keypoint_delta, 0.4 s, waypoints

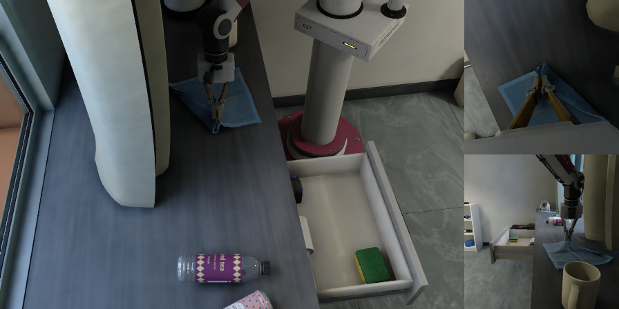R -75 988 892, -3 97 -22, -100 -4 -2, 4. Camera 1179, -3 80 60, 100 3 0

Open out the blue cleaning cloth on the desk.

R502512498496500500505500500
